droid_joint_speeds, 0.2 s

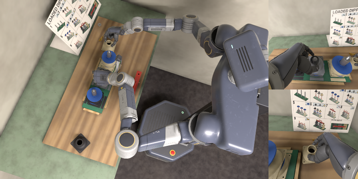R joints 54 54 -84 72 50 -38 49, 636 -244 66, 17 47 -87, 94 -34 0, 22, tips 15 20 125, 15 71 126, 6 43 74, -10 40 66, -22 39 60. L joints 25 90 -105 92 43 -54 119, 586 8 187, 17 -47 -87, -94 -34 0, 26, tips 15 -18 124, 15 -74 125, 6 -45 63, -10 -42 56, -22 -41 51. Torso joints 673. Base. Camera 378 457 1343, 1 -34 -94, -95 -30 10

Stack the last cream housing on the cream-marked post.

[0.00, -0.01, -0.01, -0.01, -0.01, 0.02, 0.00, 0.84, 0.000, 0.022, 0.000, 0.001, -0.022, 0.000, 0.000, 0.000, 0.000, 0.000, 0.000, 0.000, 0.000, 0.000, 0.000, 0.27, 0.29, 0.14, 0.27, 0.31, -0.04, -0.15, 0.64, 0.000, 0.000, 0.000, 0.000, -0.009, -0.001, 0.000, 0.006, 0.023, 0.000, 0.007, 0.022, -0.004, 0.006, 0.016, 0.009, 0.000, 0.000, 0.00]
